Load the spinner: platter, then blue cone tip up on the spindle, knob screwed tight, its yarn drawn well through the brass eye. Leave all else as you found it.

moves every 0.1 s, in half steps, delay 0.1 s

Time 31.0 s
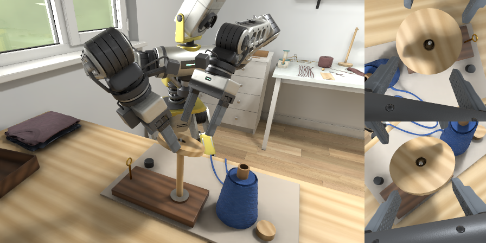C527 R493570356535589528562500421080e447540405 L511570369465589472438500579080e568522446

R500500500
hold
hold
R500502500498500500526 L500504502500500500526
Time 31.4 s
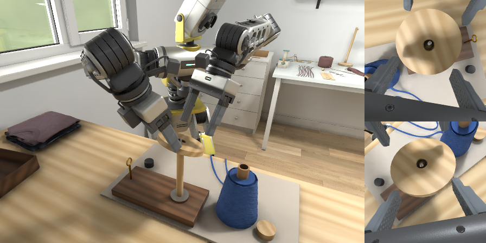C527 R494570356536589528562500421080e447540405 L511570369464589472438500579080e568522446

R498506498 L500510502
R498512498 L498524500
R502516500 L498536498
R502518502 L498542498
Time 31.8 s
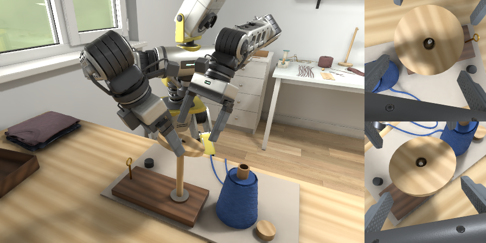C527 R493572356536589527562499421106e446541405 L510574369464589472438500579106e568522446

R502516502 L498538498
R500512500 L498528500
L500516498
R500502500
